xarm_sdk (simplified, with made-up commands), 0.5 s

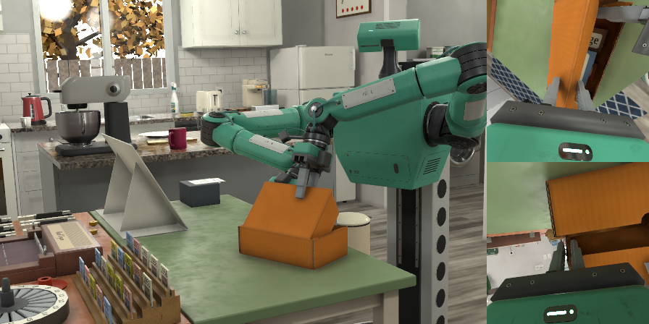R 618 -27 92, 90 6 -43, -7 100 -1, 12. L 621 104 150, 38 2 -92, -92 -6 -38, 31. Base. Camera 1753 1032 457, -70 -70 -15, -70 71 -4
right.set_servo_cartesian([618.5, -27.1, 92.1, -178.7, 64.3, -175.0])
right.set_gripper_position(90)
left.set_servo_cartesian([620.7, 103.8, 149.7, -157.5, -0.1, -86.1])
left.set_gripper_position(238)
base.move(0.0, 0.0, 0.0)

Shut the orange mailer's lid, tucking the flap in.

right.set_servo_cartesian([595.9, -29.0, 102.7, -178.9, 64.5, -175.0])
right.set_gripper_position(95)
left.set_servo_cartesian([621.5, 104.5, 146.7, -157.8, -0.1, -86.0])
left.set_gripper_position(233)
